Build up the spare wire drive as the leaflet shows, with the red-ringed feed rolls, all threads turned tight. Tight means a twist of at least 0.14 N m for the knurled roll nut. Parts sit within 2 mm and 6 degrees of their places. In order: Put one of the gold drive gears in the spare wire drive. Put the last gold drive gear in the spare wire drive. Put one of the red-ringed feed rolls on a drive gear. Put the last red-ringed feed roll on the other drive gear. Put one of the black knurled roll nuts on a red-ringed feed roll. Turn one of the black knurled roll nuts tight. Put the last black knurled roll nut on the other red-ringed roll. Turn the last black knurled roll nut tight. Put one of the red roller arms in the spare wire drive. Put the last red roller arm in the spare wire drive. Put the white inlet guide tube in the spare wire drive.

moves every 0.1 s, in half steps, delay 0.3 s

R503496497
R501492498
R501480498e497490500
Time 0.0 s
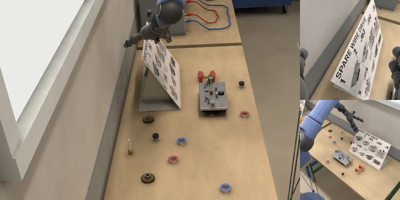C532 R482701694476562575596502529152t500408677i515590678m485590678e536564689

R504464498e497474500
R504448498e499460502
R504446498e497460503
R503448497e496460502
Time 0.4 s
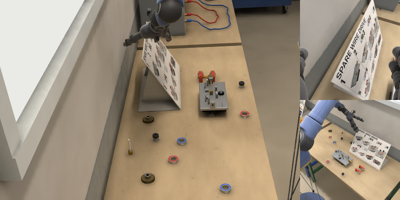C532 R482698694476562575596502529152t500408677i515590678m485590678e536563689

R503454497e494464501
R503456497e496464499
R503456497e496464499
R503454497e496464499
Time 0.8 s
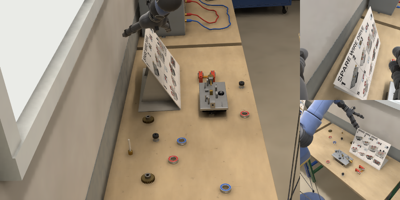C532 R482687694476562575596502529152t500408677i515590678m485590678e537551689

R504460498e493468499
R504476498e491482498
hold
hold
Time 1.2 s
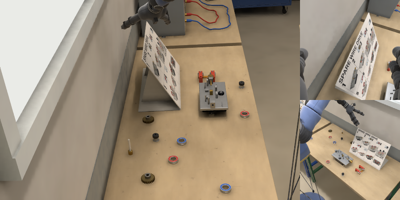C532 R482679694476562575596502529152t500408677i515590678m485590678e537544689

hold
hold
hold
B497503500
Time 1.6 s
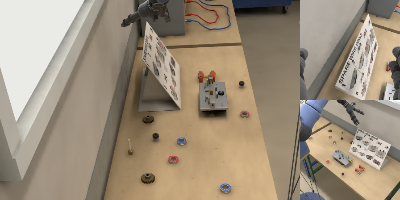C532 R482678694476562575596502529152t500408677i515590678m485590678e536541689

B490512500
B480525500
R509490489 B472535500
B468541500
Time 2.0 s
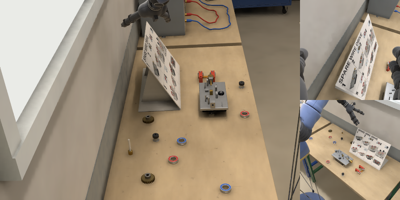C532 R483678693476562575596502529152t500408677i515590678m485590678e537541688

B468540500
B472535499
B480525500
B490512500
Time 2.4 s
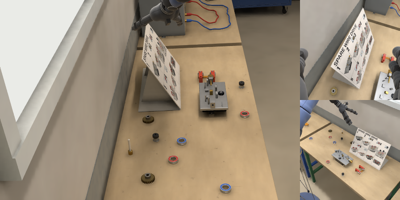C532 R496677677476562575596502529152t500408677i515590678m485590678e548540674

hold
hold
hold
hold
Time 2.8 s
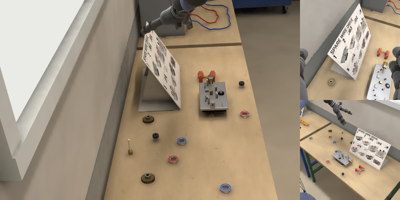C532 R503677669476562575596502529152t500408677i515590678m485590678e556542665

hold
hold
hold
hold
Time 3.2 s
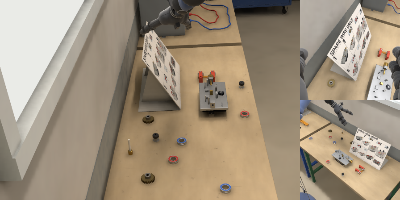C532 R503677670476562575596502529152t500408677i515590678m485590678e557541665

hold
hold
hold
hold
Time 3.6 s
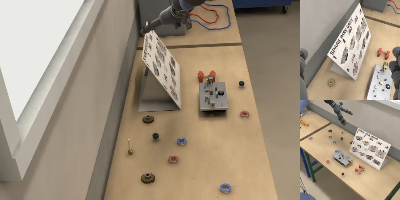C532 R502678671476562575596502529152t500408677i515590678m485590678e556541666

hold
hold
hold
hold
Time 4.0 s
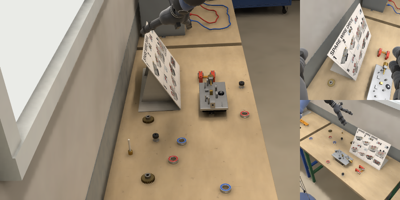C532 R502677670476562575596502529152t500408677i515590678m485590678e556541665

hold
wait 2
R502502494497498500500t500508500i500492500m500492500e500500500
R501508493492498501500t500512500i500488500m500488500e505492504
R500514490484496500500t500511500i500489500m500489500
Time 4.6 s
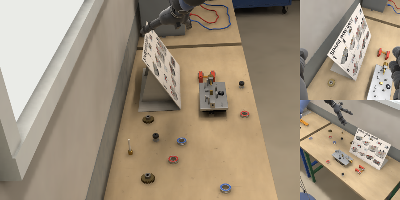C532 R502677670476562575596502529152t500408677i515590678m485590678e556541665

R500522487479494501500t500509499i500490499m500490499
R500534484470492502500t500507500i500489500m500489500
R497540482466490504500t500506500i500489500m500489500
R496540479465490502500t500506500i500488500m500488500
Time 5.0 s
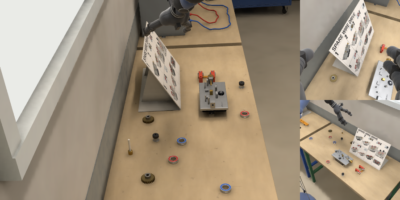C532 R502681668474569568595506531132t500422677i515576678m485576678e558539670

R498540478465488502500t500507500i500489500m500489500e499532622
R496542476463488504500t500507500i500489500m500489500e497556644
R496544479462488506500t500508500i500488500m500488500e500574656
R495542481462488506500t500509500i500488500m500488500e506586656
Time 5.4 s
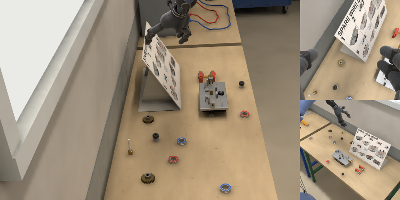C532 R500691664468582548592515535110t500430677i515562678m485562678e558542691

R496542479463488504500t500509500i500488496m500488496e513596654
R496542479465490505500t500509499i500488489m500488489e518608647
R493544479465490505500t500509500i500487483m500487483e524614637
R488544483472490503500t500509500i500489486m500489486e523610616
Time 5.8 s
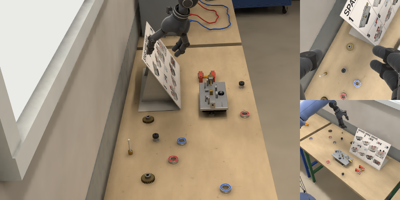C532 R499700660463590523589527537085t500440677i515548677m485548677e559557720

R480546487478492498500t500512492i500490492m500490492e515606584
R473550489486494492500t500512488i500491498m500491498e502580542
R466552491493494487500t500512484i500494499m500494499e489556507
R462552493500494484500t500512489i500496500m500496500
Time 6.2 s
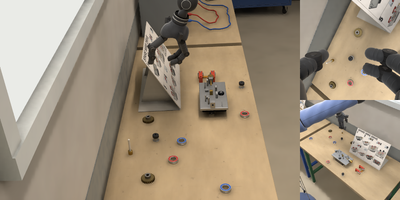C532 R497709657460592505586535536061t500450677i515533661m485533661e561573738

R461552494502496481500t500509494
R463552496502498481500t500507498
R461550497504498483500t500505499
R461552497504496483500t500497501i500498499m500498499
